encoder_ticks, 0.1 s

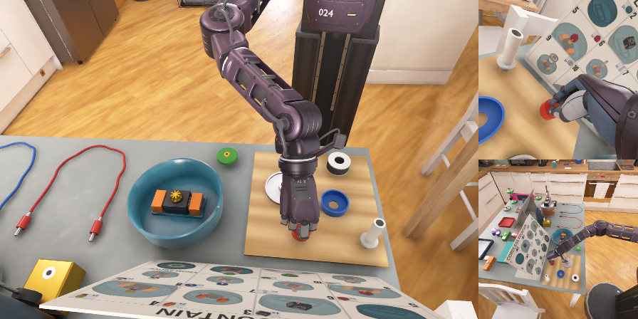R joints 82 14 -94 67 60 -52 44, 637 26 915, 0 0 -100, 94 34 0, 3, tips 13 31 104, 20 45 105, 6 49 106, -8 34 51, -18 34 46. Torso joints 671. Base. Camera 922 28 1433, -60 -25 -76, -32 95 -6
2977,2207,978,2810,2727,1455,2548,3,13,31,104,20,45,105,6,49,106,-8,34,51,-18,34,46,671,0,0,2048

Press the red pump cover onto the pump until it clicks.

3016,2279,971,2867,2770,1441,2515,0,14,45,99,18,39,102,5,40,102,-8,34,49,-18,34,44,670,0,0,2048
